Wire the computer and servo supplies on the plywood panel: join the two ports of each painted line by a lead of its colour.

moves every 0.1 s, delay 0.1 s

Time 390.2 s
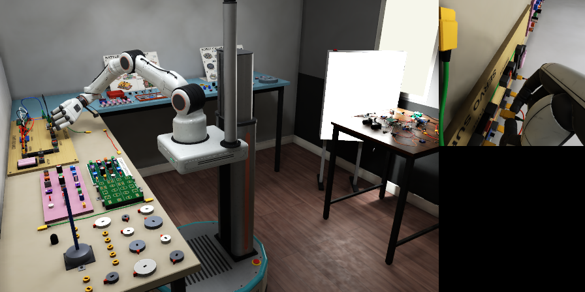C523 R279650668415543471533501406001t525551654i526582656m509564589r485562579l469560571e396568666

hold
hold
R499502497500498501500
R497505495500497502500
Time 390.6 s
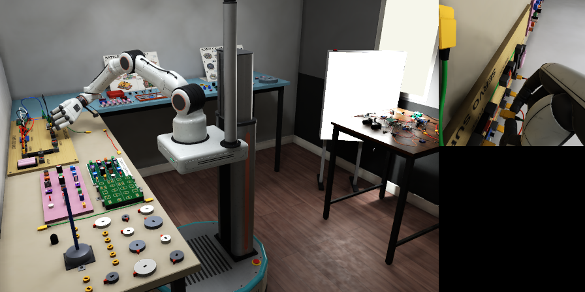C523 R279651667415543469535501406001t525551654i526582656m509564589r485562579l469560571e395569666

R498505496501498501500
R500503499
R501503500500500500500
R501504500
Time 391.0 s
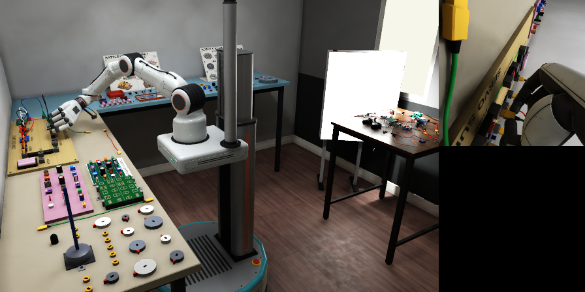C523 R278653667415542468536502407001t525551654i526582656m509564589r485562579l469560571e394572666

R501502500
Rt502509497i502492496
Rt502511496i502490495
Rt502512495i502489494
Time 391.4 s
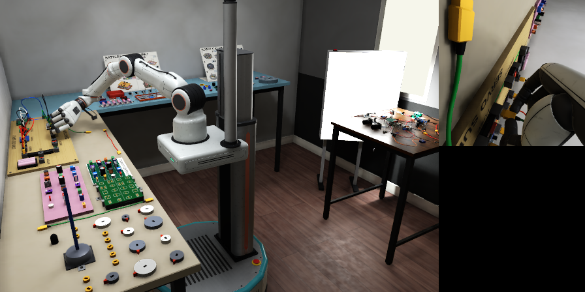C523 R278653667415542468536502407001t524551654i526582656m509564589r485562579l469560571e394572666

Rt502514494i502487493
Rt503515493i503486492
R501502499t503516493i503485492
R501503500
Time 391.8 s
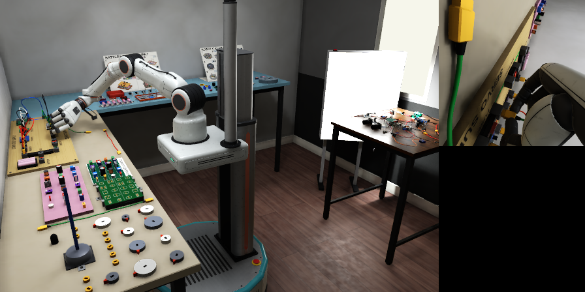C523 R278654667415542468536502407000t524552653i526582656m509564589r485562579l469560571e394572666

R501504500
hold
R501504499
hold
hold
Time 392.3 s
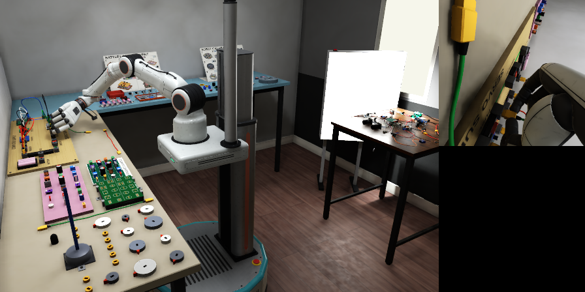C523 R278654667415542468536502407000t524552653i526582656m509564589r485562579l469560571e394573666

R501504500
R502505500
R500505499
R498505498
R500505499
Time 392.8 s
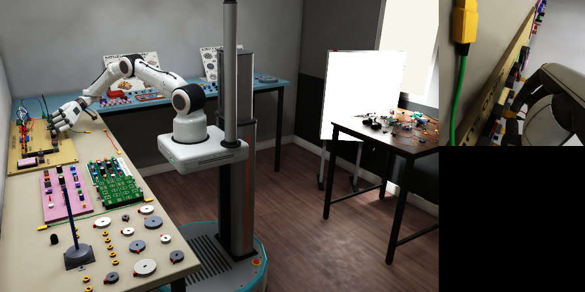C523 R278654667415542468536502407000t523552653i526582655m509564589r485562579l469560571e394573666

R503505500
R501505499
R498505498
hold
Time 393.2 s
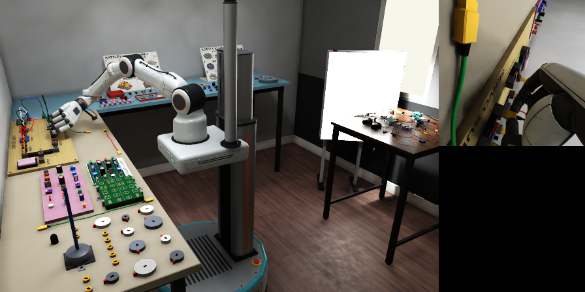C523 R278654667415542468536502407000t523552653i526582655m509564589r485562579l469560571e394574666

R501505499
hold
Rt506515494
hold
